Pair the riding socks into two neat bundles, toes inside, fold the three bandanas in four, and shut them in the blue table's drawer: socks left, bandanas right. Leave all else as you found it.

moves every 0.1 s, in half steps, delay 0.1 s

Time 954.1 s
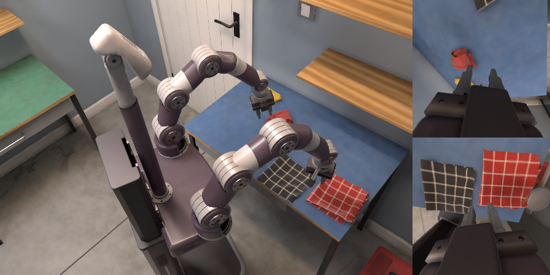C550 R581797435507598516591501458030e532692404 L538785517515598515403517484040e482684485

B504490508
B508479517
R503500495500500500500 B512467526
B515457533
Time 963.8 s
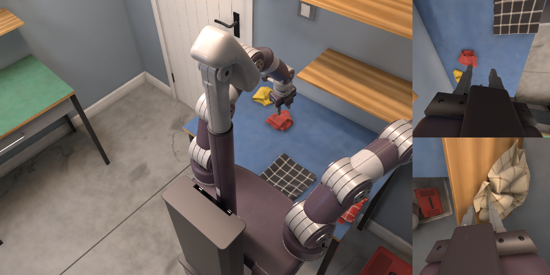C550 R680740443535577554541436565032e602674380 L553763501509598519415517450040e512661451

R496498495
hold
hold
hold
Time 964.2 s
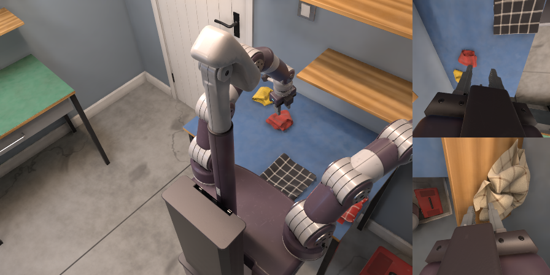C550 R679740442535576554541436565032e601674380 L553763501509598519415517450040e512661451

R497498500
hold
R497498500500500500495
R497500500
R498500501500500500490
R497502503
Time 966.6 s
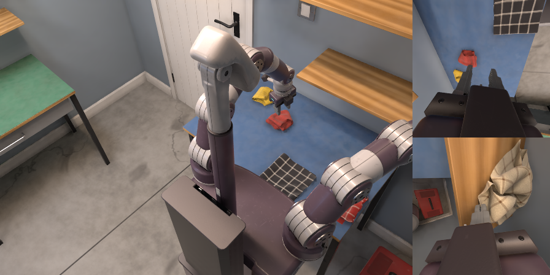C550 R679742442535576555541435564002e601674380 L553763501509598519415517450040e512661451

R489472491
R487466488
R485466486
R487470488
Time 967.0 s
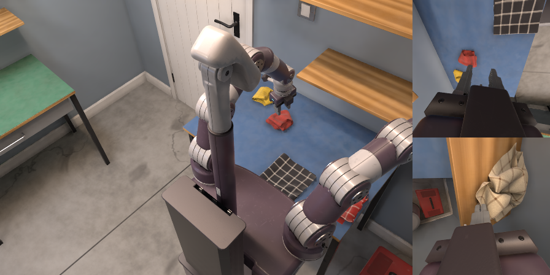C550 R677737440535576555541435565002e598669378 L553763501509598519415517450040e512661451

R491476492
R493484495
hold
hold
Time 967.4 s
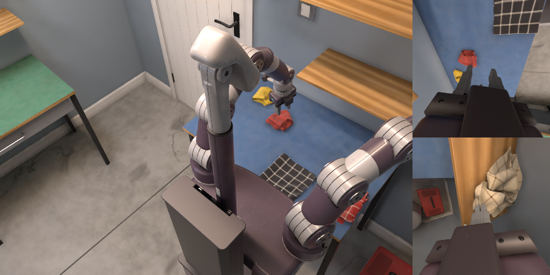C550 R675733439535576555541435565002e596667377 L553763501509598519415517450040e512661451

hold
hold
hold
R489486496
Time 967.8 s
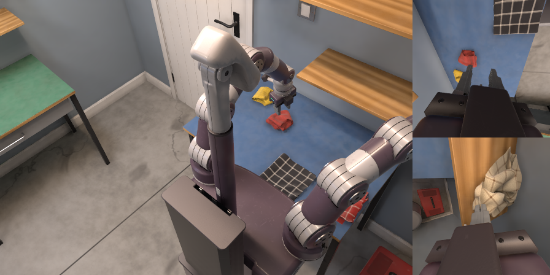C550 R675733439535576555541435565002e596667377 L553763501509598519415517450040e512661451

R479472492503500500500
R467458489507502499500
R461452489507502499500
R457450490507500499500
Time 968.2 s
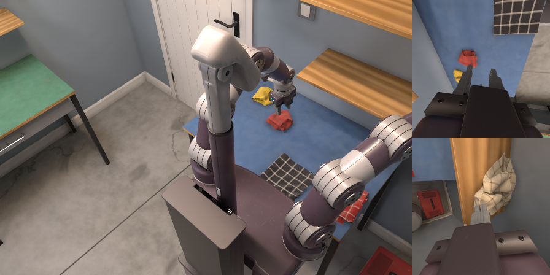C550 R669725437536574557541433562002e590661373 L553763501509598519415517450040e512661451

R455450491507500499500
R455452494506500500500
R455454494506500500500
R454456496508500501500
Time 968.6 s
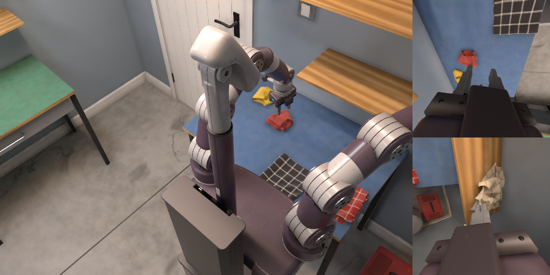C550 R660715436537571561541429558002e580655369 L553763501509598519415517450040e512661451

R451458495508500501500
R451460495506500500500
R452462497507500502500
R450462501508500503500
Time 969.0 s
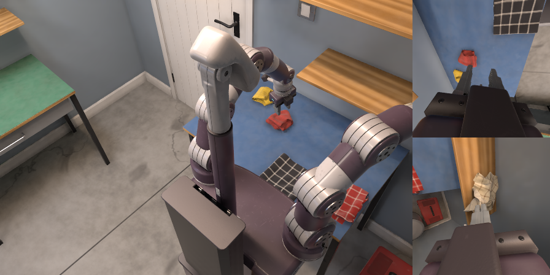C550 R650706435537567564541426553002e570650364 L553763501509598519415517450040e512661451

R449464502508498503500
R448466501507496502500
R446466502507498502500e463480482 Le500502500
R446466505507498505500
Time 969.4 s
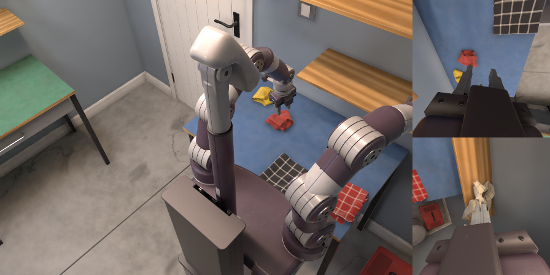C550 R639699435536564568542424549002e561647360 L553763501509598519415517450040e512661451

R444468506507498505500
R443470508508498503500
R440470507508498503500
R440472507508496503500
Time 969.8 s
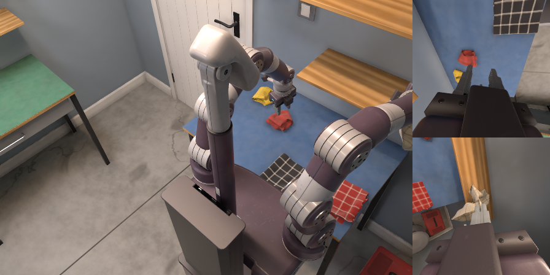C550 R627693437533561572543422545002e552645355 L553763501509598519415517450040e512661451

R440472510508496503500
R441474512507498505500
R440476513507498505500
R442480513507498502500
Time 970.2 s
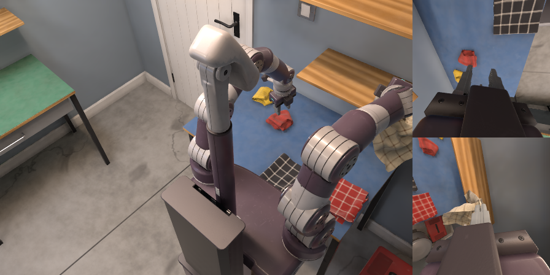C550 R616688439531558576545421542002e547643352 L553763501509598519415517450040e512661451

R448482511507498502500
R460486509
R473490505503498503500
R486494502
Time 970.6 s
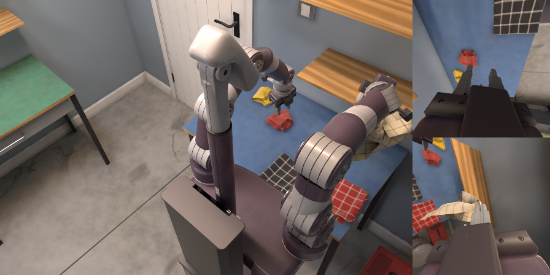C550 R606685442530555578545420539002e543642347 L553763501509598519415517450040e512661451

hold
hold
R499498498
hold
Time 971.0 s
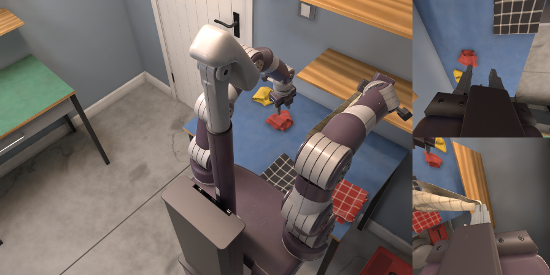C550 R605685442529555578546420539002e542642346 L553763501509598519415517450040e512661451

hold
hold
hold
R499498498502500499500
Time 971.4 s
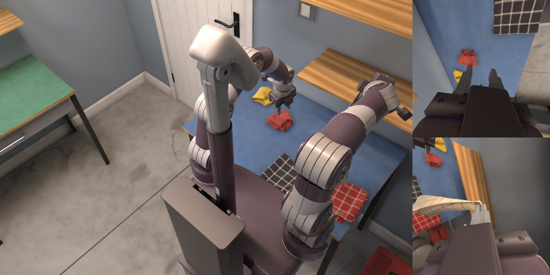C550 R605684442529555578546420539002e542642346 L553763501509598519415517450040e512661451

hold
hold
hold
hold
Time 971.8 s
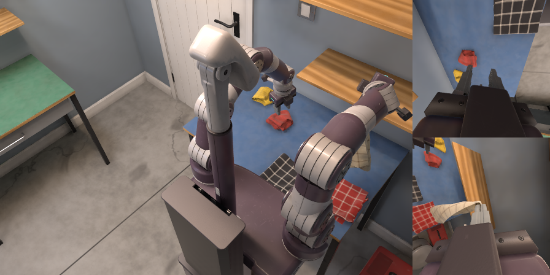C550 R605684442529555579545420539002e542642346 L553763501509598519415517450040e512661451

hold
hold
hold
hold
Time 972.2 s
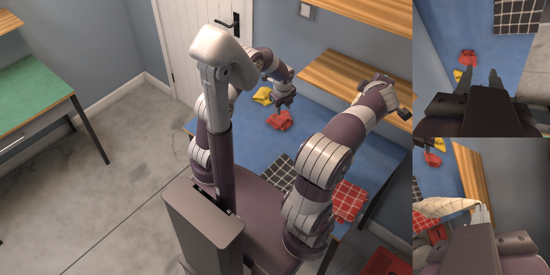C550 R605684442529555579545420539002e542642346 L553763501509598519415517450040e512661451

hold
hold
hold
hold
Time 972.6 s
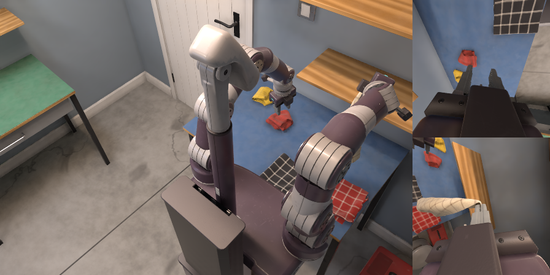C550 R605684442529555579545420539002e542642346 L553763501509598519415517450040e512661451

hold
hold
hold
hold
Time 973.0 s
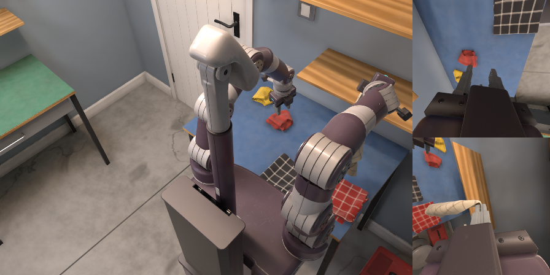C550 R605684442529555579545420539002e542642346 L553763501509598519415517450040e512661451

hold
hold
hold
hold
